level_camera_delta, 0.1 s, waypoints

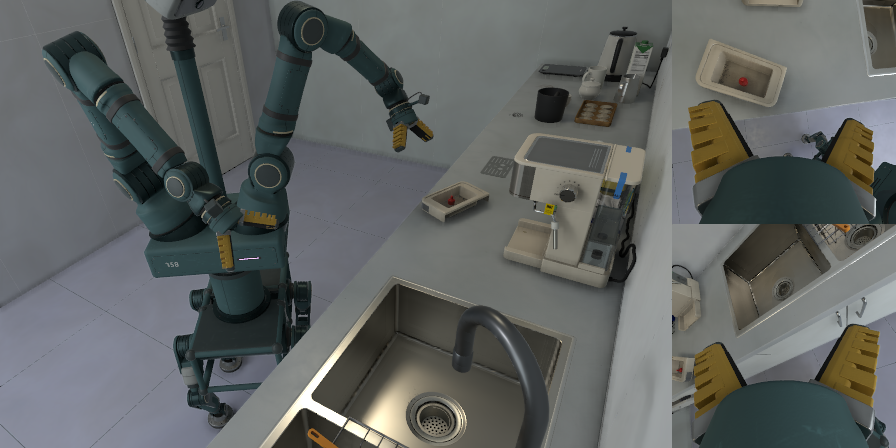R -201 540 738, 67 64 -37, -69 36 -63, 87. L 196 544 1205, 35 80 -49, -74 -8 -67, 87. Camera 1550, -4 55 83, 100 7 0

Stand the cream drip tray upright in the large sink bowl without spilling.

R591522528509503510500 L534522504513508509501
